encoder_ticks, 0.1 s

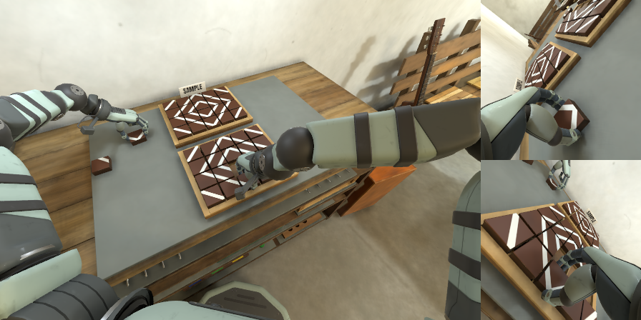R joints 126 10 64 117 46 10 -22, 432 47 49, 0 -3 -100, 79 61 -2, 45, tips 12 9 104, 20 67 105, 5 67 105, -8 36 47. L joints 126 46 -1 60 -21 -54 -73, 555 455 34, 0 1 -100, -65 76 1, 45, tips 13 -9 105, 20 -67 105, 6 -67 105, -9 -34 52. Torso joints 636. Base. Camera 129 15 522, 61 10 -79, 17 -99 0
3481,2167,2780,3380,2567,2166,1801,45,12,9,104,20,67,105,5,67,105,-8,36,47,3487,2575,2035,2733,1804,1432,1223,45,13,-9,105,20,-67,105,6,-67,105,-9,-34,52,636,0,0,2048

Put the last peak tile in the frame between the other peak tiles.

3480,2166,2780,3379,2565,2165,1800,30,13,22,103,20,61,105,5,61,104,-8,36,47,3487,2575,2035,2733,1804,1432,1223,31,13,-26,103,20,-59,104,5,-57,103,-9,-34,51,636,0,0,2048
